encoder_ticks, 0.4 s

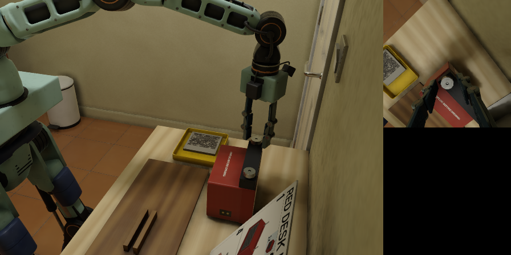R joints -17 65 -14 43 14 73 123, 699 145 174, 0 1 -100, 90 -43 0, 46. Torso joints 428. Base. Camera 745 -616 660, -24 81 -53, 96 29 0
1852,2786,1886,2542,2205,2874,3443,46,428,0,0,2048

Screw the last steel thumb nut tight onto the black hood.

1845,2745,1882,2574,2201,2870,3441,70,429,0,0,2048
